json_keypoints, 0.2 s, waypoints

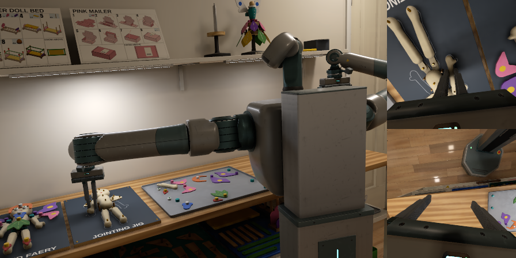R 419 -404 1112, 0 0 -100, 0 100 0, 128. L 447 738 819, 0 0 -100, 0 100 0, 16. Base. Camera -920 519 1356, 97 -18 -18, -19 -98 -8
{"right": {"points": [419.4, -404.0, 1231.7, 419.1, -477.9, 1111.7, 419.2, -329.9, 1111.7]}, "left": {"points": [447.0, 737.8, 939.2, 447.5, 755.8, 819.1, 447.5, 719.6, 819.2]}, "base": [0.0, 0.0, 0.000]}

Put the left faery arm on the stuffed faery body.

{"right": {"points": [419.5, -404.3, 1231.6, 419.2, -478.1, 1111.5, 419.2, -330.1, 1111.8]}, "left": {"points": [447.1, 737.7, 931.3, 447.6, 755.5, 811.3, 447.6, 719.7, 811.3]}}
